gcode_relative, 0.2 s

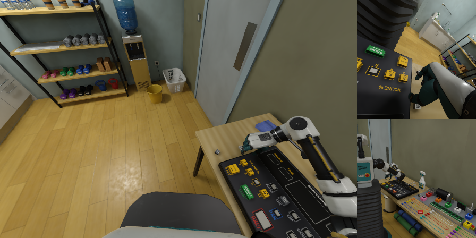R 366 -330 92, -2 8 -100, -2 100 8, 26, tips 15 18 125, 15 75 126, 6 43 74, -10 40 66, -21 39 60. Base. Camera 74 -1 649, 67 4 -75, 5 -100 0

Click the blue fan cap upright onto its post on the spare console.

G91 G1 X31.7 Y-38.3 Z-0.7 A-1.1 B0.4 C-13.3 S25.6
M100 (thumb) 0.2 0.9 -1.0
